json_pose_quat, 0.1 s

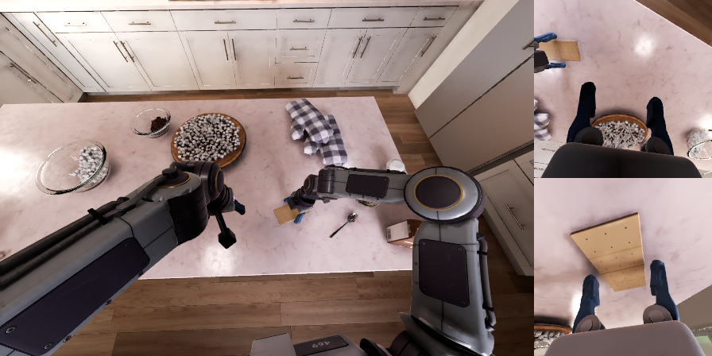R 395 -136 21, -7 30 -95, -97 -22 0, 72. L 361 74 236, 0 0 -100, 0 100 0, 72. Base. Camera 222 -11 666, 44 -8 -89, -17 -99 0
{"right": {"position": [0.395, -0.136, 0.021], "rotation": [0.097, -0.772, 0.616, 0.124], "gripper": 0.072}, "left": {"position": [0.361, 0.074, 0.236], "rotation": [0.000, 0.000, 1.000, 0.000], "gripper": 0.072}, "base": [0.000, 0.000, 0.000]}

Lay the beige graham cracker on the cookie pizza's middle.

{"right": {"position": [0.395, -0.135, 0.015], "rotation": [0.098, -0.771, 0.617, 0.123]}}
